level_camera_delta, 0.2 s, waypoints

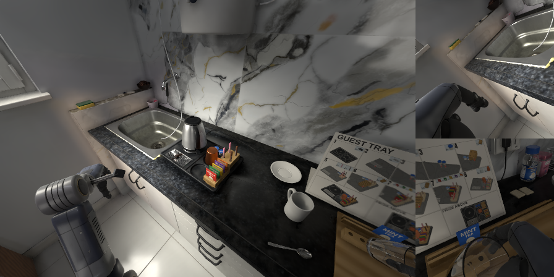R 530 495 113, -10 78 62, 99 4 11, 73, tips 14 5 124, 24 97 126, 6 89 125, -10 42 56, -22 42 51. L -378 466 335, -10 97 23, 47 25 -85, 84, tips 15 3 125, 24 -95 127, 6 -96 125, -10 -40 66, -22 -39 60. Base. Camera 1474, 0 60 80, 100 0 0

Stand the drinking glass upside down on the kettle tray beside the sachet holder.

R467494515513486498485t502522499i500494501m500485498r500500500l501499501 L521498499506509491490t500489501i500497499m500505500r500500500l500499498 B500500500
